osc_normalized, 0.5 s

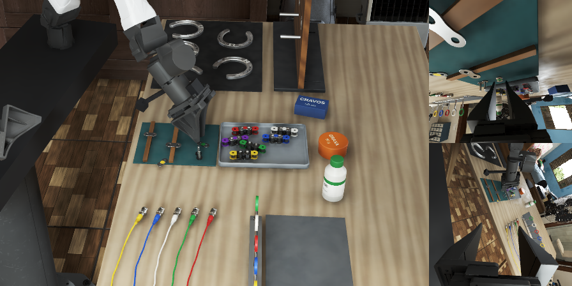R 218 -192 195, 67 53 -52, 72 -33 61, 75. L 488 67 24, 66 -13 -74, 20 98 0, 21. Camera 835 -1192 1004, -19 77 -61, 97 24 0

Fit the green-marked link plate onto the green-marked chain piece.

[0.000, 0.000, 0.000, 0.000, 0.000, 0.000, -1.00, 0.023, -0.016, 0.005, -0.017, -0.038, -0.016, 0.44]
